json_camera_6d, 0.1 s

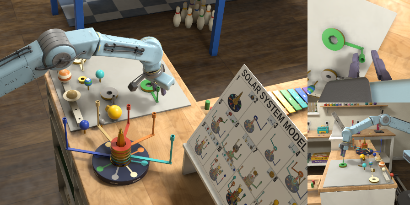R 9 -52 1837, 12 61 79, 77 44 -46, 28. Base. Camera 1236, 4 -75 -66
{"arm": {"position": [0.009, -0.052, 1.837], "rotation": [0.621, -0.665, 0.416, 0.775, 0.438, -0.456], "gripper": 0.028}, "base": [0.000, 0.000, 0.000]}

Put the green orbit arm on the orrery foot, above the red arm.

{"arm": {"position": [0.009, -0.052, 1.837], "rotation": [0.621, -0.665, 0.416, 0.774, 0.438, -0.456], "gripper": 0.000}, "base": [0.000, 0.000, 0.000]}
